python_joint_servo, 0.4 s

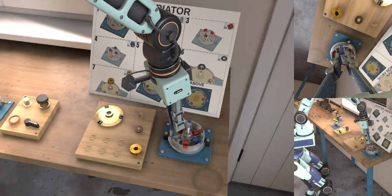R joints 11 28 -10 107 1 34 12, 517 -185 864, 15 -12 -98, 53 84 -2, 13. Torso joints 287. Camera 86 -389 1415, 59 40 -71, 55 -84 -1
arm.servo_j([0.189, 0.496, -0.170, 1.874, 0.022, 0.594, 0.214])
arm.gripper.move(0.013)
torso.move(0.287)

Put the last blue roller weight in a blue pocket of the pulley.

arm.servo_j([0.165, 0.526, -0.204, 1.890, 0.045, 0.517, 0.314])
arm.gripper.move(0.009)
